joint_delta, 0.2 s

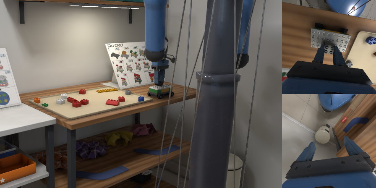R joints 20 -14 122 0 -107 0, 324 -303 115, 0 0 -100, 34 94 0, 94. L joints -29 12 88 0 -100 53, 452 7 86, 0 0 -100, -40 92 0, 30. Torso joints 816. Base. Camera -1282 786 487, 90 -35 -25, -35 -94 4

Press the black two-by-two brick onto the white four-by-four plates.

R498505497499497502500 L501500471499524499470 T499 B500500500
